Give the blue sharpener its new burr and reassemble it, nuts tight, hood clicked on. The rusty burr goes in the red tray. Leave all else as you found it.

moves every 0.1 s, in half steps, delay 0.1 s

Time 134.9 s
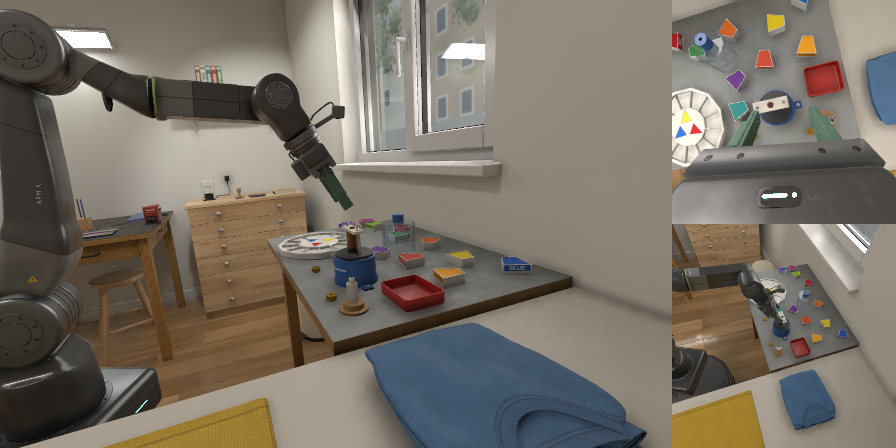C512 R505528419552583519532502405081e388454386

R513532531497492491500
R504518513
hold
hold
hold
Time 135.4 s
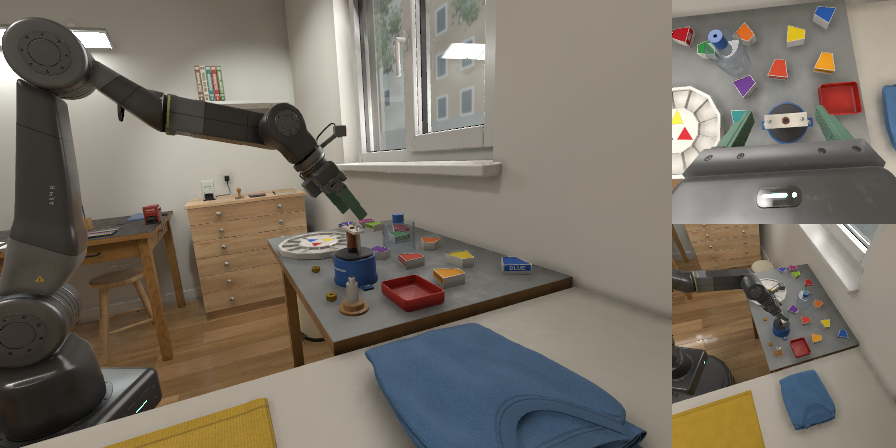C512 R507533424555581520535500406090e391455389

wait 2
R500512498
R500524498
R500526498500498498500
R498520498
R496518497500500500500
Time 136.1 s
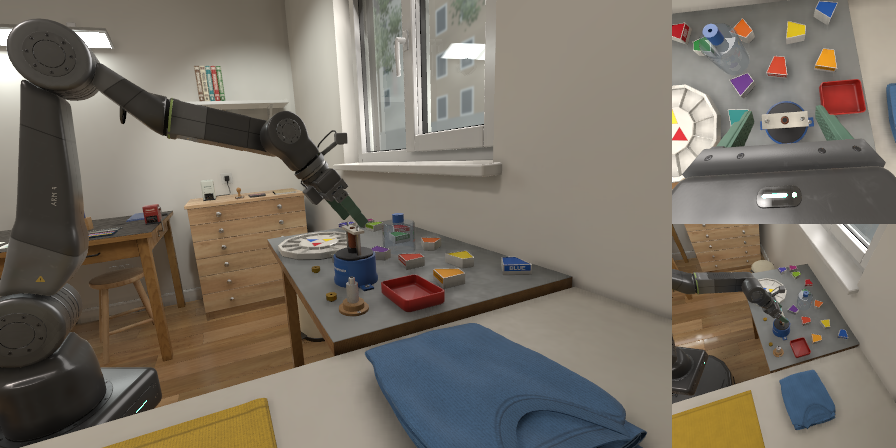C512 R508538424555581521536500407090e393456389

R498514500
R498508500
hold
hold
R498498500500500500460
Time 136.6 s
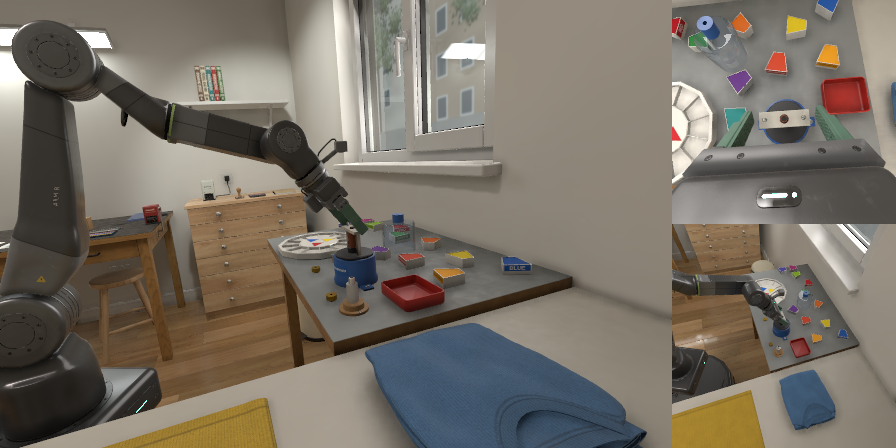C512 R507540424555581521536500407090e393456390

R500498500500500500460
R500498500500500500460
R498500498
R498500498500500500460
R498500498500500500490
R498500500500500500490
R498500500500500500490
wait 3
